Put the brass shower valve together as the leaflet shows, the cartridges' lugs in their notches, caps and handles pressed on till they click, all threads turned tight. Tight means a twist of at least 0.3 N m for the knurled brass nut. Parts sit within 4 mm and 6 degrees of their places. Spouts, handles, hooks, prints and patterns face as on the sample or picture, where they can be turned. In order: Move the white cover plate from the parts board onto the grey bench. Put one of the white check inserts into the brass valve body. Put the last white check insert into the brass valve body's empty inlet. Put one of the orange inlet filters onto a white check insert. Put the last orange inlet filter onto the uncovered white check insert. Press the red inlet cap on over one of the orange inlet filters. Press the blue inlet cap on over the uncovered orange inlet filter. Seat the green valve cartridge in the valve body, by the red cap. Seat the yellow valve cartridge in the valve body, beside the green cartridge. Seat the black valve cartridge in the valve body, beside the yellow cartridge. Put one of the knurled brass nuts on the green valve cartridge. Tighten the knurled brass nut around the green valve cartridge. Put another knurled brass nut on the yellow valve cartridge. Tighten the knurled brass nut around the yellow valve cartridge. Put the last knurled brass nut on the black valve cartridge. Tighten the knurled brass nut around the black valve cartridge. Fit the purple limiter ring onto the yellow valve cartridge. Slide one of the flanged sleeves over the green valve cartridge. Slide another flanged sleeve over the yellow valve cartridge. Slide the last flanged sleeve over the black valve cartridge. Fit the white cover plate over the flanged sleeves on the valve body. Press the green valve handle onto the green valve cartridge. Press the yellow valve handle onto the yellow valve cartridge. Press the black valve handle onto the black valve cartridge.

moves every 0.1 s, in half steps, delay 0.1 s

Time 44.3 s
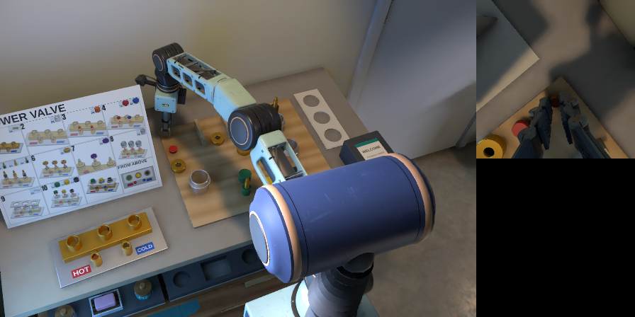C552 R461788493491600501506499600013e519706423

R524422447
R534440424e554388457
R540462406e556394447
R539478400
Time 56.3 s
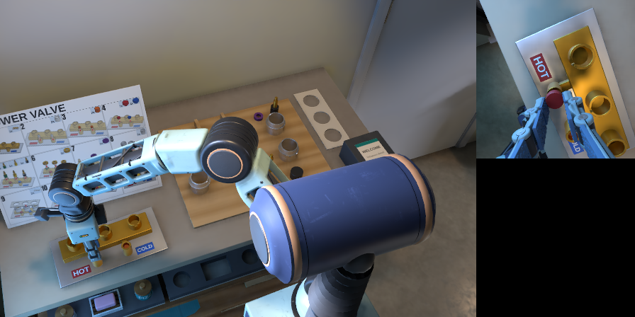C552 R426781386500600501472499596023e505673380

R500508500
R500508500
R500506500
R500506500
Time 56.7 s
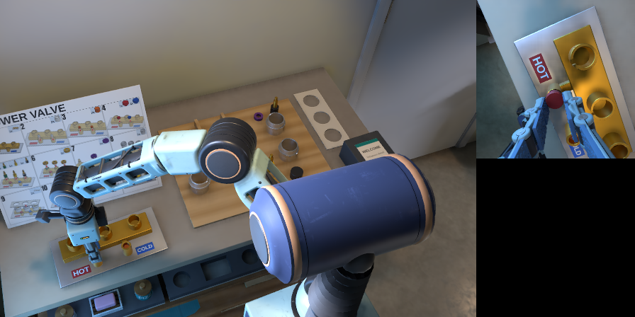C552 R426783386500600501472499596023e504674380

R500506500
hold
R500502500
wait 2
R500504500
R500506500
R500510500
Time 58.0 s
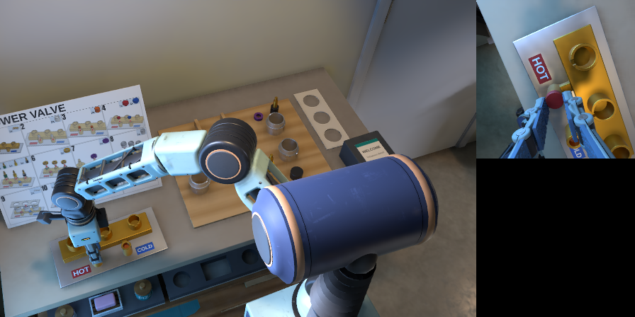C552 R426784387499600501472499596023e504674380

R500538500
R500542500
R500548500
R494506502
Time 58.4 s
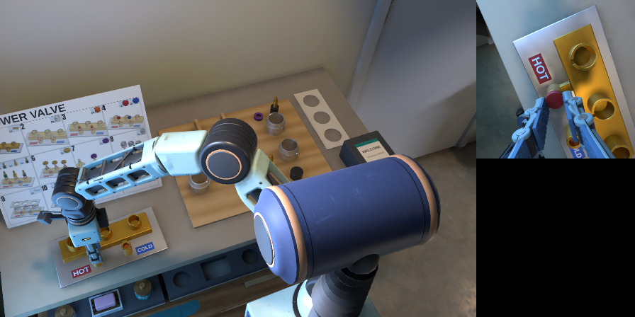C552 R426784387499600501472499596023e503674380

R496506502
hold
hold
hold
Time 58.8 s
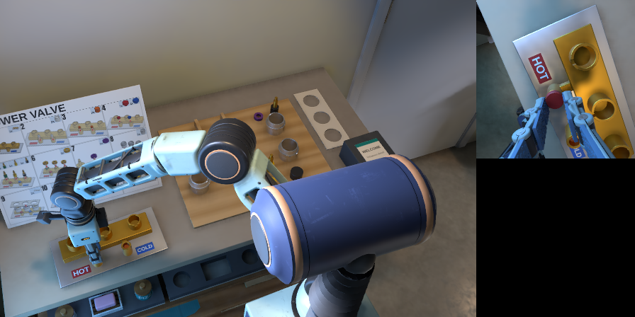C552 R426784387500600501472499596023e504674380

hold
R500502500
hold
R500500500
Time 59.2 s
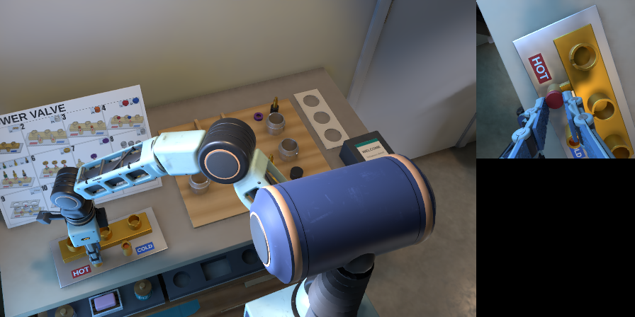C552 R426784387500600501472499596023e504674380

hold
hold
R500500500500500500513
hold
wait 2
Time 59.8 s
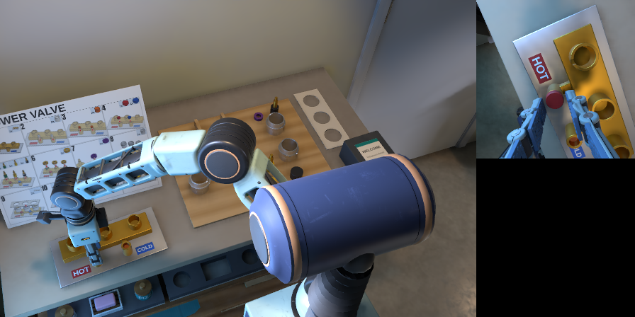C552 R426784387500600501472499596037e504674380

R500492500500500500505
R501476502
R511462517
R528452543
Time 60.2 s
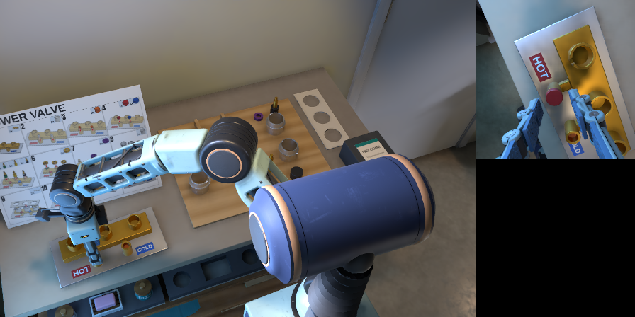C552 R426780387500600501472499596042e505673380

R546458566
R556476581
R561490587
R562494589
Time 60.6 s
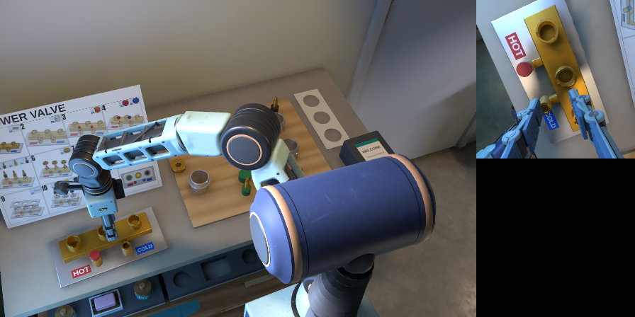C552 R437773402500600501472499596042e514667383

R564494588
R565492590
R563492591
R561496587
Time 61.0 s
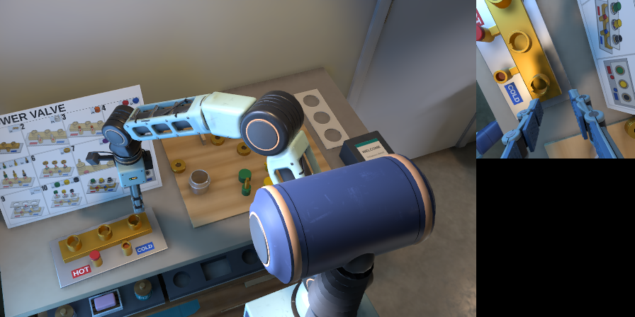C552 R451772421499600501472499596042e523665389

R562496589
R562496589
R563498591
R562500589
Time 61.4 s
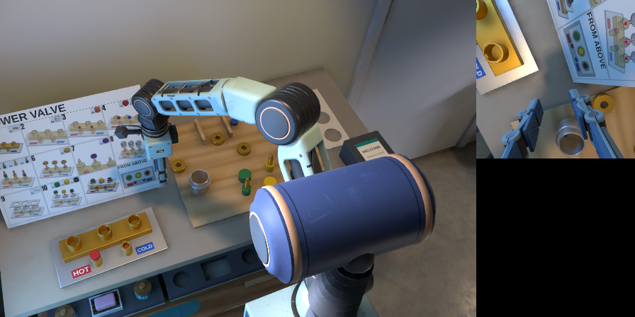C552 R464771440500600500472499596042e530665395

R563502587
R561502587
R563502591
R565504590
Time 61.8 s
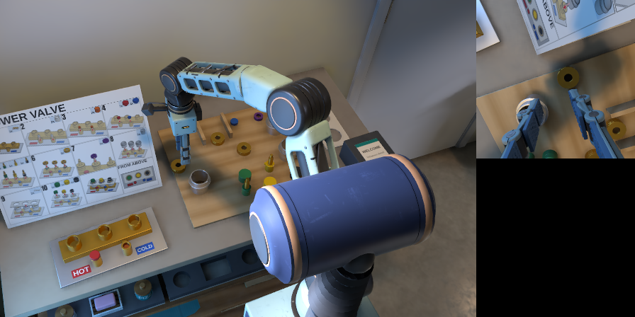C552 R478771459500600500472500596042e536667402

R564506588
R561506587
R562506589
R562508589
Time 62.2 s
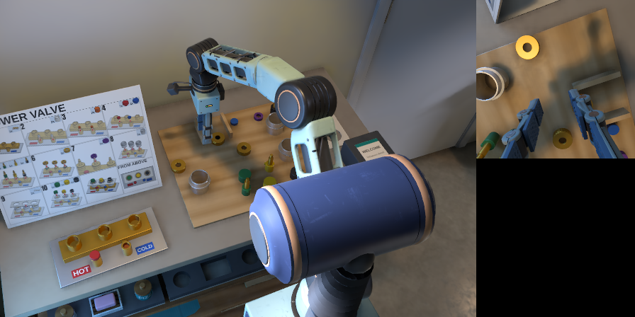C552 R492772479500600500472500596042e541673411

R562508589
R562508589
R557518583
R552534574
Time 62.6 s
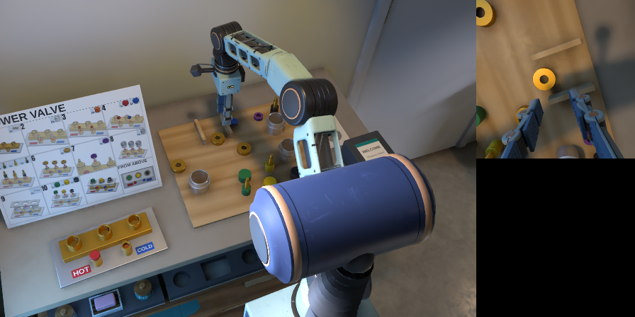C552 R506774498500600500472500596042e544683420

R536544552
R518544527
R503530507
R500512500
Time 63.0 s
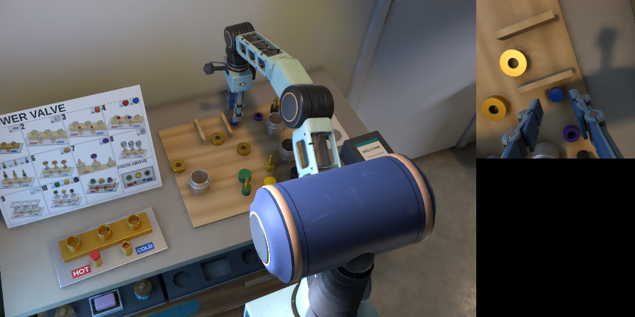C552 R512783507500600500472500596042e546694428

R500502500
hold
hold
R499510498
R502520499
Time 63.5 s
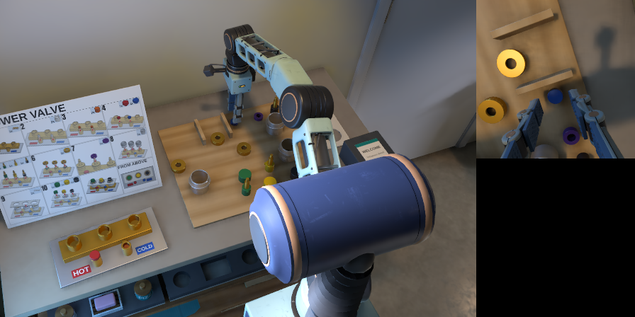C552 R512783507500600501472499596042e546695428

R503530501
R503532501
R502526499
R500516500
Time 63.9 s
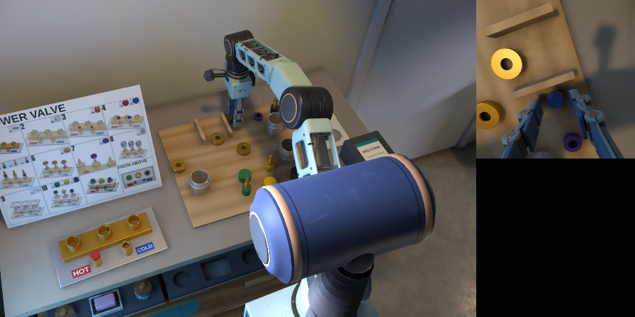C552 R513789507500600501472499596042e546696429

hold
hold
R499500498499500498472
hold
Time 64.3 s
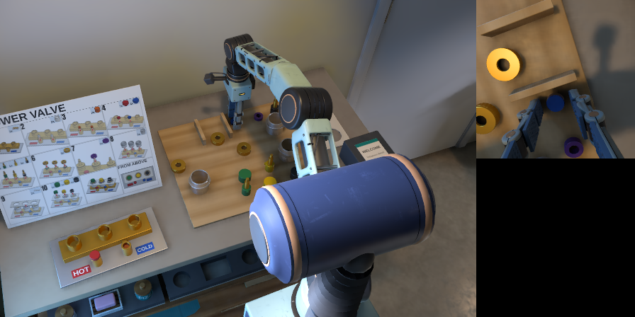C552 R513791507500600501472499596042e546697429

R500500500
hold
hold
hold
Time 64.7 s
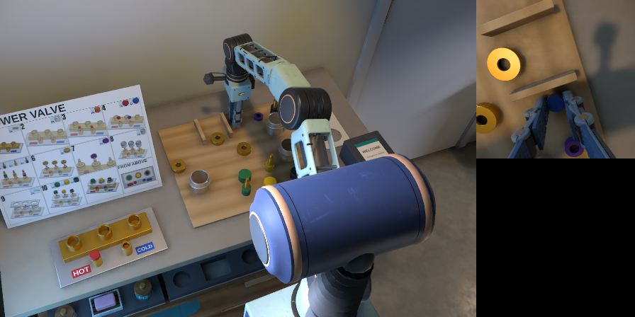C552 R513791507501600500472500596024e545697429

hold
hold
R498484501
R497462497
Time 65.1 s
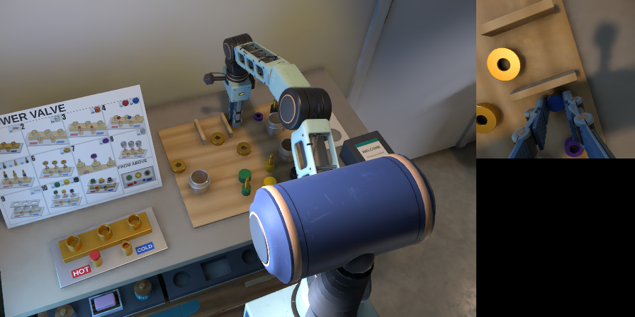C552 R513791507501600500472500596023e545697429

R492434486
R484420470
R467426446
R455448426
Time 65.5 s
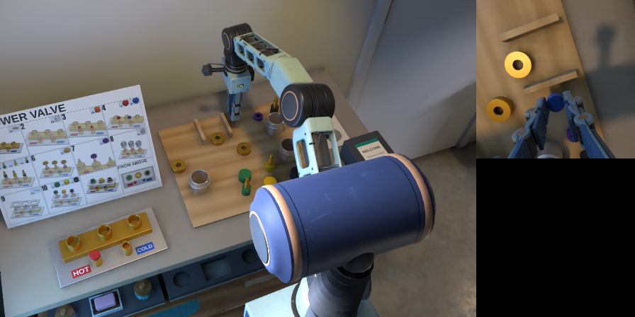C552 R511779504501600501472499596023e546690426

R448470413
R446484410498500501500
R443492407
R443492407
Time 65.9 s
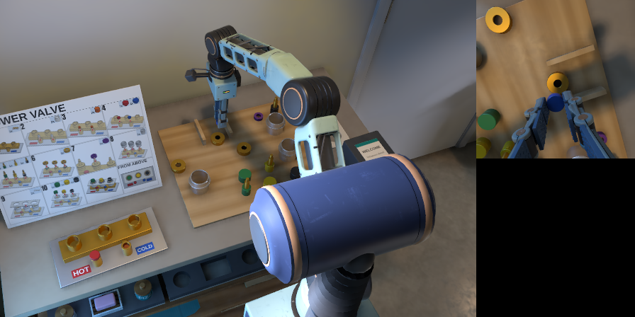C552 R500771486501600501472499596023e544676414

R442492405
R445494406
R445496408
R443496407
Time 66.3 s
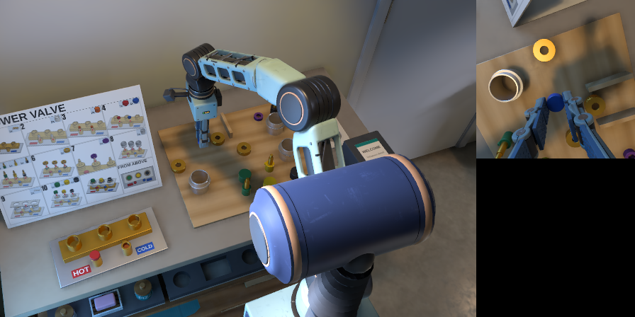C552 R487769466500600501472499596023e540667404

R443498409
R442500405
R443502407
R443504409
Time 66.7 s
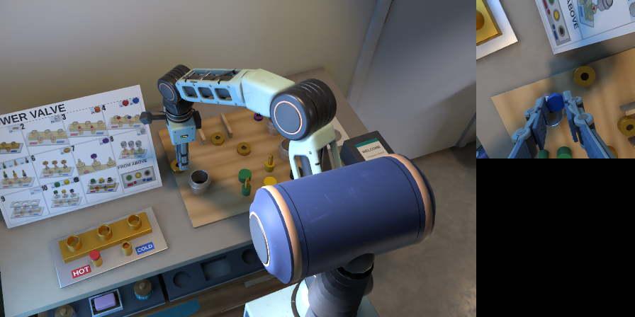C552 R475769446500600501472499596023e536662395

R445506406
R443506407
R443506407
R443508407
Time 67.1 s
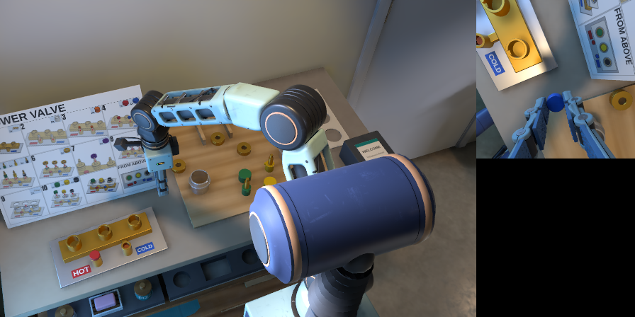C552 R462770426501600501472499596023e531660388

R445508406
R445510406
R447518412
R454526424
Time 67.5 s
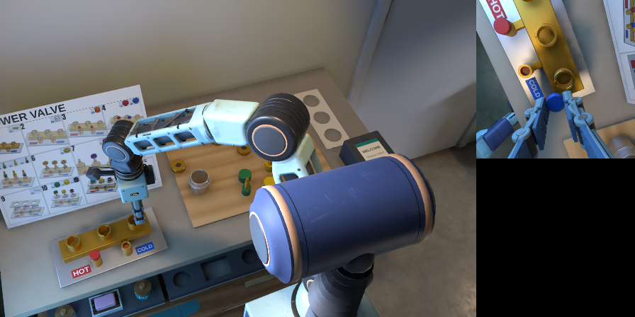C552 R450772405501600501472500596023e524661383

R470534454
R488532481
R499522498
hold
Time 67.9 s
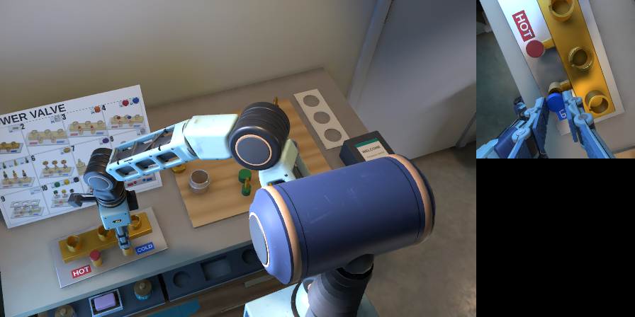C552 R443779394501600500472500596023e517664381

hold
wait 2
R500500500
R498502501
R498506501
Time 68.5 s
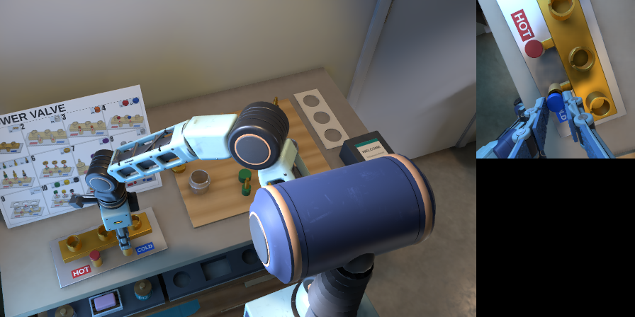C552 R443779394500600500472500596023e517664381

R500510500
R502510499
R500510500
R500508500
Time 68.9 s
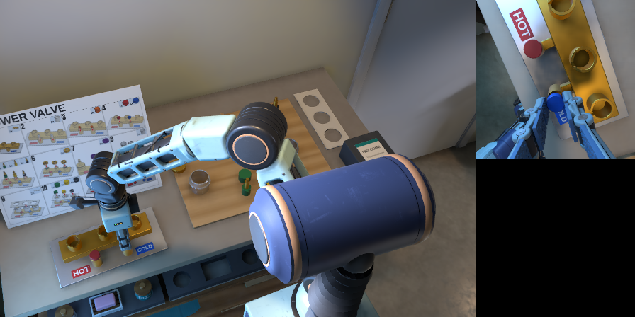C552 R443781394500600500472500596023e516665382

R500508500
R500506500
R500506500
R500506500
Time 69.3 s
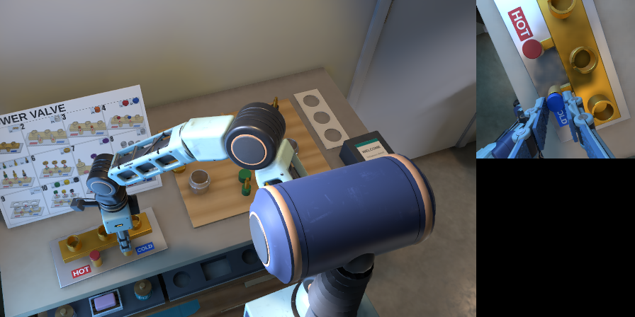C552 R443783394500600500472500596023e516666382

R500506500
R500504500
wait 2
R500502500
R500506500
R500510500
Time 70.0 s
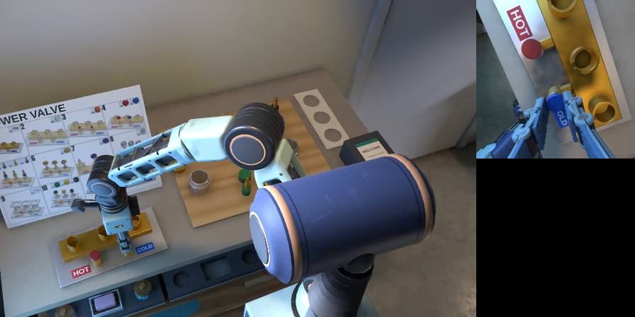C552 R443784394500600500472500596023e515666382

R500514500
R500520500
R500524500
R500528500
